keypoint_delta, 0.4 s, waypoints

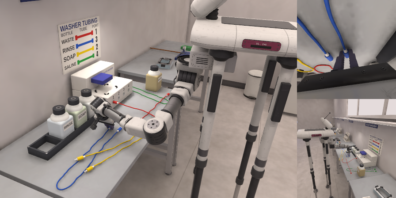R -184 807 1236, 18 87 46, -93 0 37, 15. Base. Camera 823, 2 45 89, 100 -4 0

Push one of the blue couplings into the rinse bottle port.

R500483500485502504513502493 B500500500
